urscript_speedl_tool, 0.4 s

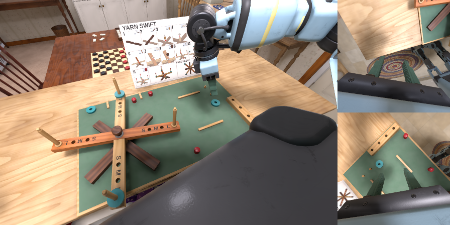R 159 325 379, 37 93 -6, -14 0 -99, 54. L -459 246 8, 0 100 0, 99 0 -16, 50. Base. Head -30 51. Camera 1311, 0 78 62, 100 0 0

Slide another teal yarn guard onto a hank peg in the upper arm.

speedl(in_tool([0.059, -0.161, 0.140, 0.00, 0.00, 0.00]), a=5) # right
rq_move(129) # right
speedl(in_tool([0.000, 0.000, 0.000, 0.00, 0.00, 0.00]), a=5) # left
rq_move(138) # left
set_base([0.000, 0.000, 0.000])
set_head([0.00, 0.00])
